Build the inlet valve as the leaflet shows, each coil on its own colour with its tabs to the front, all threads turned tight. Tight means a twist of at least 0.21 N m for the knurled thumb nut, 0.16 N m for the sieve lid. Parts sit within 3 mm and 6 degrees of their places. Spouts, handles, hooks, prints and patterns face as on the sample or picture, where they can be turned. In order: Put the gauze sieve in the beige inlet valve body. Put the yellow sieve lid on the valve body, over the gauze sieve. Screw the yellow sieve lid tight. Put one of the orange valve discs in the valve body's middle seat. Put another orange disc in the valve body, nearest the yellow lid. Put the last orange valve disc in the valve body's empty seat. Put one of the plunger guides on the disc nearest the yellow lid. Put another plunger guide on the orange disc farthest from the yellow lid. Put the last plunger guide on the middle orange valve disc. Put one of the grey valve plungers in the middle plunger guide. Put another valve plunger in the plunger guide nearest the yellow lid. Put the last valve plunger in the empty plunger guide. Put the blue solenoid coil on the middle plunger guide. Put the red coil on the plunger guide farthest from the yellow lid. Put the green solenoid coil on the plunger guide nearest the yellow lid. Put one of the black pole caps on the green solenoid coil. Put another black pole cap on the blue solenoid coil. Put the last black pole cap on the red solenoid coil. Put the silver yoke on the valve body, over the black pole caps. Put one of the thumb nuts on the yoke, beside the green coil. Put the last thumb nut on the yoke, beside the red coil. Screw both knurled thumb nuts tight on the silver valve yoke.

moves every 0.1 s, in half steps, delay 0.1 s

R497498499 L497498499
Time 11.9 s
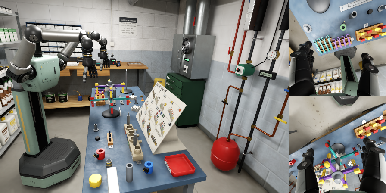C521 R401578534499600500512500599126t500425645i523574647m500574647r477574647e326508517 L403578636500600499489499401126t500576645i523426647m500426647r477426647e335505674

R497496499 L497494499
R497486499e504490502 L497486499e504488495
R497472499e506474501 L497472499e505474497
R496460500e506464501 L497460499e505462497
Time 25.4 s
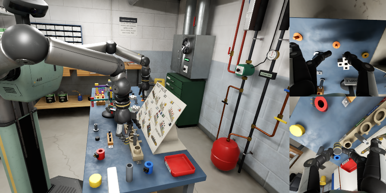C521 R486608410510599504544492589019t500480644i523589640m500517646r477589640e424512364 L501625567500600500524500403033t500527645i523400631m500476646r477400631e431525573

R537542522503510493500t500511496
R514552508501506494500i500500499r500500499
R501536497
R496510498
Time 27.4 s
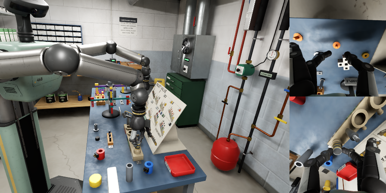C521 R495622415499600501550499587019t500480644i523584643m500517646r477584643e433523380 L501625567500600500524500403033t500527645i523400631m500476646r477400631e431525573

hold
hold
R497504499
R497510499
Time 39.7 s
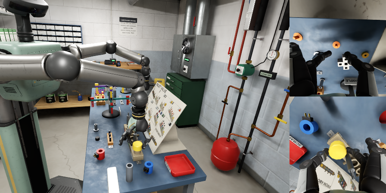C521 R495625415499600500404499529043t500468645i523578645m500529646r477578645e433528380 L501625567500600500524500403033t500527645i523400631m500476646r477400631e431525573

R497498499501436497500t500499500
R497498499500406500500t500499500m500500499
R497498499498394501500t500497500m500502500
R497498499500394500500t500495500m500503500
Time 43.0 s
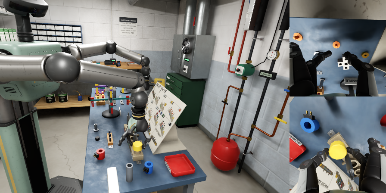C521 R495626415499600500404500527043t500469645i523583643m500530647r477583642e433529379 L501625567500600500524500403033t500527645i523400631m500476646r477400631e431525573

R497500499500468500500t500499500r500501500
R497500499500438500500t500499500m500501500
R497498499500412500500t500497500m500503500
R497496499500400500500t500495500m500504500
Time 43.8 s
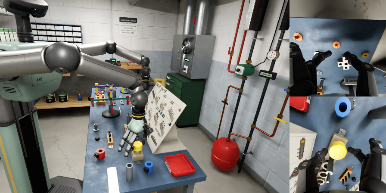C521 R495625415500600500443500418053t500464645i523590639m500534647r477591638e433521383 L501625567500600500524500403033t500527645i523400631m500476646r477400631e431525573

R498500497500404500500i500511492r500510492
R497498499500440500500i500507494r500506495
R497496499500480500500i500503497r500503497
Ri500502498r500503498
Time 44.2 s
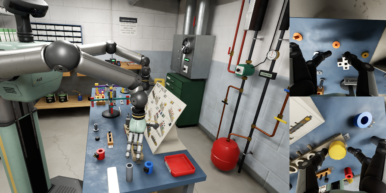C521 R495626415500600500486500401053t500464645i523600631m500534647r477599633e433520383 L501625567500600500524500403033t500527645i523400631m500476646r477400631e431525573

Rr500504496
Rt500502499m500498500
Rt500506499m500495500r500502498
R497500499502502499500
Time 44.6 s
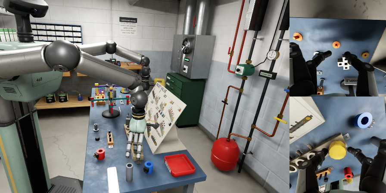C521 R495625415500600500485500401051t500464645i523602629m500533647r477602630e433520383 L501625567500600500524500403033t500527645i523400631m500476646r477400631e431525573

R497500499502506499500t500505500m500496500
R496498498500516500500t500507499i500499501m500489498r500498502
R496498498500552500500t500514496i500495504m500478493r500494505
R497498499500590500500t500519494i500494505m500471489r500494505
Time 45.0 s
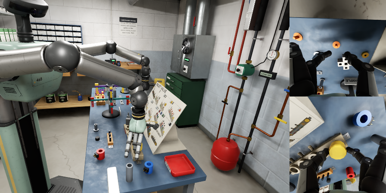C521 R495625415500600500474500403043t500469645i523602630m500529647r477602630e433521382 L501625567500600500524500403033t500527645i523400631m500476646r477400631e431525573

R497498499502606499500t500516496i500494505m500476492r500494505
R497498499502610499500t500514497i500494505m500478494r500494505
R496498498500610500500t500512498i500493505m500481495r500493505
R497498499500608500500t500511498i500493505m500483496r500493505
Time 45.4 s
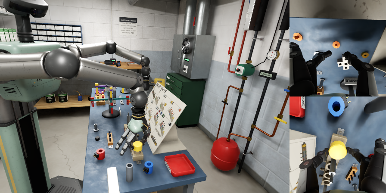C521 R495626415500600500409500459041t500470645i523594637m500528646r477593637e433528380 L501625567500600500524500403033t500527645i523400631m500476646r477400631e431525573

R497498499500610500500t500510498i500493504m500485496r500493504e503514505
R496498498502604499500t500508498i500493504m500487497r500493504e501498506
R496498498502564499500t500507498i500493504m500489497r500494503
R496498498500522500500t500506499i500493504m500490498r500494503
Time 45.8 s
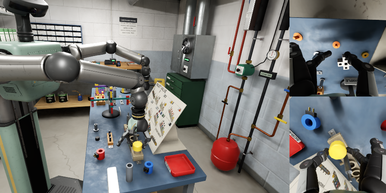C521 R495626415500600500403500524041t500469645i523586641m500529646r477586641e433529379 L501625567500600500524500403033t500527645i523400631m500476646r477400631e431525573

Ri500494503m500491498r500495503
Rm500490498r500495502
Rt500505499i500499500m500493498r500498501
R499498498500498500500t500502500i500501499m500498500r500501499
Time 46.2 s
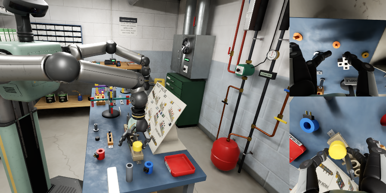C521 R494626415500600500404500528042t500469645i523580644m500529647r477579644e433529379 L501625567500600500524500403033t500527645i523400631m500476646r477400631e431525573

R499498498500494500500t500499500i500503499m500501500r500503498
R496498498499484498500
R496500498499468498500t500499500i500501500
R497500499500438500500t500499500m500501500r500501500
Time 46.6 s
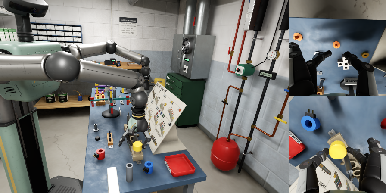C521 R495626415500600500402500519045t500468645i523583643m500531647r477582643e433529380 L501625567500600500524500403033t500527645i523400631m500476646r477400631e431525573

R497498499500412500500t500497500m500502500
R497498499500398500500t500495500m500503500e500472519
R497498499500396500500t500497500i500502499m500503500r500502499
R496498498500396500500i500511493r500511494e501484516
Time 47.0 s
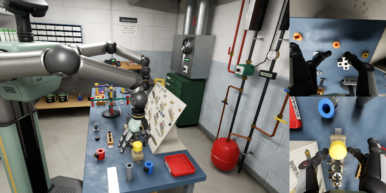C521 R495626415500600500411500454050t500465645i523582643m500533647r477583643e433524381 L501625567500600500524500403033t500527645i523400631m500476646r477400631e431525573

R496498498500396500500i500513492r500513491e501496509
R496498498500396500500i500513491r500513491e503504508
R496498498500404500500i500511492r500505496e503510505
R497498499500442500500i500508494r500505496
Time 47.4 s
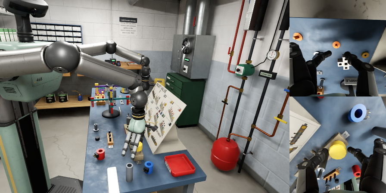C521 R495626415500600500477500403052t500464645i523597634m500534647r477595636e433522382 L501625567500600500524500403033t500527645i523400631m500476646r477400631e431525573

Rr500505496
Ri500502498
Rr500504497
Rt500502500i500502498m500498500r500505496
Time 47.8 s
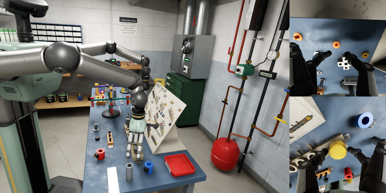C521 R495626415500600500486500401052t500464645i523600631m500534647r477599633e433522382 L501625567500600500524500403033t500527645i523400631m500476646r477400631e431525573

Rt500505500m500495500
R496500498500502500500
R496500498500506500500m500495499r500501499
R496498498500516500500t500512497i500500499m500482495r500498502
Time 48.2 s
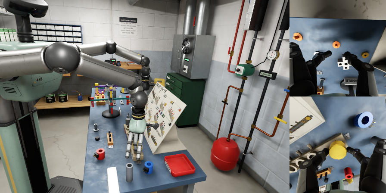C521 R495626415500600500483500401045t500468645i523600632m500531647r477602629e433522382 L501625567500600500524500403033t500527645i523400631m500476646r477400631e431525573

R498498497500552500500t500520494i500497502m500471490r500494505
R499498498500590500500i500494505m500471490r500494505
R497498499501606497500t500518495i500495504m500475492r500494505
R496498498501610497500t500515496i500496503m500478493r500494505
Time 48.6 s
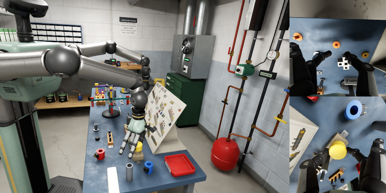C521 R495626415500600500432500426041t500470644i523593637m500528646r477597634e433526380 L501625567500600500524500403033t500527645i523400631m500476646r477400631e431525573

R496498498502608499500t500513497i500497502m500481495r500494505
R498498497502608499500t500511498i500497502m500483496r500494504e503516505
R498498497502610499500m500484496r500496503e503506508
R496498498502602499500t500510498i500498501m500485497r500497502
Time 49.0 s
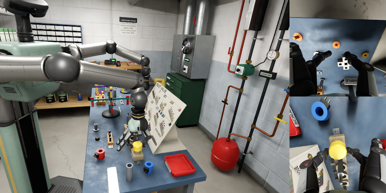C521 R495626415500600500400500501042t500470645i523590640m500529646r477590639e433530379 L501625567500600500524500403033t500527645i523400631m500476646r477400631e431525573

R496498498500562500500i500498501m500486497r500496502e503508508
R498498497500522500500t500509498i500497501m500487497r500499501
Rt500508498i500496502m500488497r500498501
R496498498i500496502m500488497r500497502
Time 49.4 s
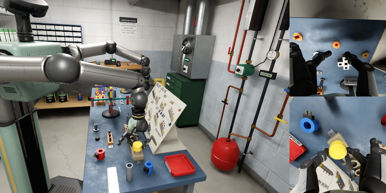C521 R495626415500600500404500529042t500470645i523586641m500529646r477588641e433530379 L501625567500600500524500403033t500527645i523400631m500476646r477400631e431525573

Rt500505499i500497502m500491498r500498501
R496498498500498500500t500502500i500501500m500497500r500501500
R496498498500494500500t500499500i500502499m500501500
R496498498500484500500r500502499
R496498498500468500500t500499500i500501499m500501500
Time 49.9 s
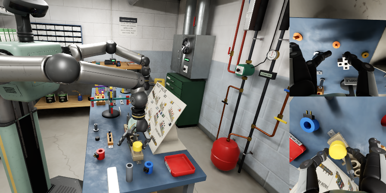C521 R495626415500600500403500525045t500468645i523585642m500531647r477587641e433530379 L501625567500600500524500403033t500527645i523400631m500476646r477400631e431525573

R497498499500438500500
R498498501500410500500t500497500m500503500
R497498499500400500500t500496500
R497498499500396500500t500497500i500504498r500503498
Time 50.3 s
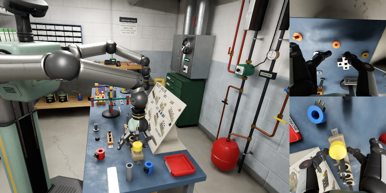C521 R495626415500600500402500483047t500467645i523586641m500531647r477588641e433527380 L501625567500600500524500403033t500527645i523400631m500476646r477400631e431525573

R497498499499396498500i500510493r500509493
R496498498499398498500i500512492r500508494
R496498498500398500500i500510492e501490513
R498498497500402500500i500508494r500511491e504504510
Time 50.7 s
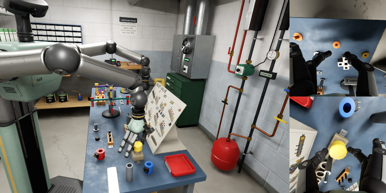C521 R495626415500600500442500418052t500464645i523594636m500534647r477592638e433522382 L501625567500600500524500403033t500527645i523400631m500476646r477400631e431525573

R497498499500440500500i500505496
hold
R497498499i500501499
R496498498500500500500
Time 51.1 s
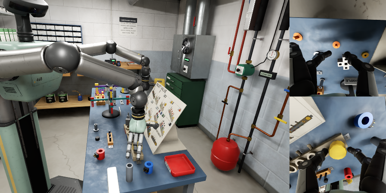C521 R495626415500600500486500401052t500464645i523602630m500534647r477601631e433521382 L501625567500600500524500403033t500527645i523400631m500476646r477400631e431525573

hold
Rt500502500m500498500
R499500498500502500500t500505500i500502498m500495500
hold
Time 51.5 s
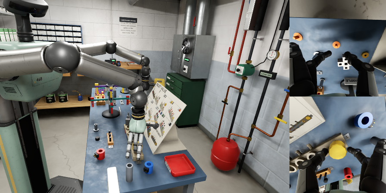C521 R495626415500600500485500401049t500466645i523600632m500532647r477602630e433522382 L501625567500600500524500403033t500527645i523400631m500476646r477400631e431525573

R497498499500506500500t500504499m500494499
R496498498500518500500t500512497i500500499m500482495r500498502
R496498498502552499500t500519494i500497503m500472490r500495505
R496498498502588499500i500494505r500492507
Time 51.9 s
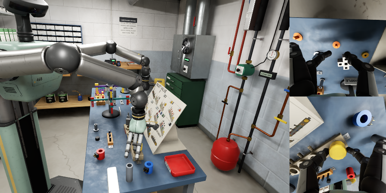C521 R495626415500600500466500406042t500469645i523597634m500529646r477600631e433523382 L501625567500600500524500403033t500527645i523400631m500476646r477400631e431525573

R497498499502606499500t500518495i500494504m500475492r500493506
R497498499500612500500t500516496i500494504m500477493r500494505
R497498499500610500500t500515497i500496503m500478494r500494504
R497498499502610499500t500514497i500493504m500479495e502514503
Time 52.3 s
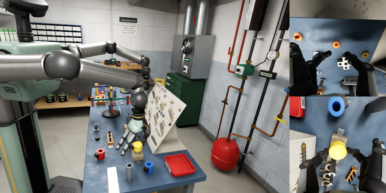C521 R495626415500600500408500460042t500470645i523591638m500529646r477592638e433529380 L501625567500600500524500403033t500527645i523400631m500476646r477400631e431525573

R496498498502610499500t500513497m500480495r500497502
R496498498502602499500t500512497i500497502m500481495r500495503e503508508
R497498499500562500500t500511497i500496502m500483495
R497498499500524500500t500510498i500496502m500484496
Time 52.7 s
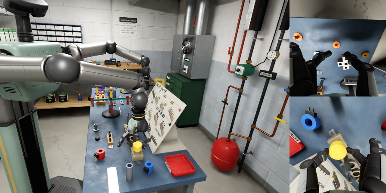C521 R495626415500600500403500524042t500470645i523586641m500529646r477587641e433530379 L501625567500600500524500403033t500527645i523400631m500476646r477400631e431525573

Rt500509498i500498501m500485496r500497501
Ri500497501r500497501
Rt500507499m500489498r500499501
R497498499499498498500t500502500i500499500m500496500r500501500
R497498499499494498500t500499500i500502499m500501500r500502499
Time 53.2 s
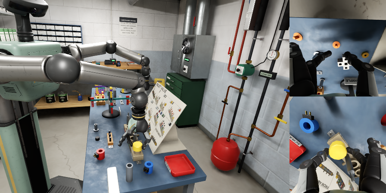C521 R495626415499600500404499529043t500469645i523581644m500529646r477583643e433530379 L501625567500600500524500403033t500527645i523400631m500476646r477400631e431525573

R496498498500482500500
R496498498500468500500t500499500
R497498499500440500500m500501500
R497498499500410500500t500497500m500503500
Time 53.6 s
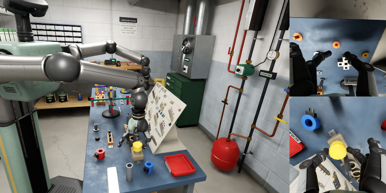C521 R495626415500600500400500510046t500467645i523583643m500531647r477585642e433528380 L501625567500600500524500403033t500527645i523400631m500476646r477400631e431525573

R496498498500398500500e500476514
R496498498500396500500i500507496r500506497
R497498499500396500500i500512492r500511492
R499498498500398500500i500513491r500511492e501486516
